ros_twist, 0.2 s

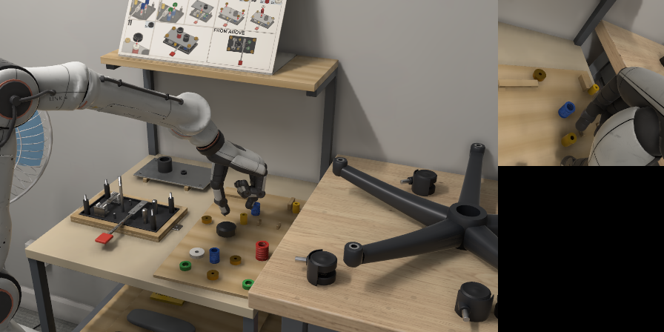R 639 -217 64, -1 1 -100, 80 -59 -1, 25, tips 22 34 176, 23 98 178, 8 62 106, -15 57 94, -30 55 85. Base. Camera -494 -786 785, 81 39 -44, 43 -90 1

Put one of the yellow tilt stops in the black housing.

twist: {linear: {x: 0.000, y: 0.000, z: 0.000}, angular: {x: 0.00, y: 0.00, z: 0.00}}
gripper: {position: 0.025}
thumb: {thumb_x: 0.000, thumb_y: 0.000, thumb_z: 0.000}
index: {index_x: 0.000, index_y: 0.000, index_z: 0.000}
middle: {middle_x: 0.000, middle_y: 0.000, middle_z: 0.000}
ring: {ring_x: 0.000, ring_y: 0.000, ring_z: 0.000}
little: {little_x: 0.000, little_y: 0.000, little_z: 0.000}
cmd_vel: {linear: {x: 0.000, y: 0.000}, angular: {z: 0.00}}
